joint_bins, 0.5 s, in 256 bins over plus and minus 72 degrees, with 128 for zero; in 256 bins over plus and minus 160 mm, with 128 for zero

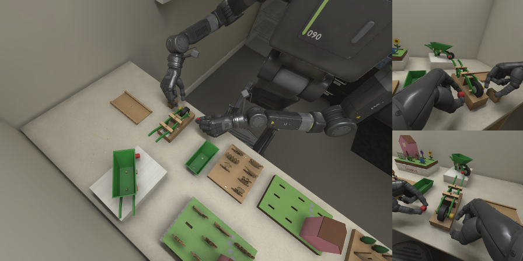R joints -42 22 31 116 72 -52 -10, 225 -357 836, 8 49 -87, 99 -16 0, 14, tips 15 26 124, 15 68 126, 7 43 74, -10 40 66, -21 39 59. L joints 5 3 -65 87 -22 -17 84, 261 -238 835, -4 -81 -59, -93 24 -26, 5, tips 15 -30 124, 17 -57 126, 6 -44 67, -10 -41 60, -21 -41 54. Torso joints 395. Base. Camera 649 -136 1457, -47 -13 -87, -48 87 13

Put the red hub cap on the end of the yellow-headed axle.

128 128 128 128 128 128 128 39 128 128 128 128 128 128 128 128 128 128 128 128 128 128 128 130 123 130 122 145 124 137 0 129 128 128 128 127 128 128 128 128 128 127 127 128 128 128 128 128 128 128
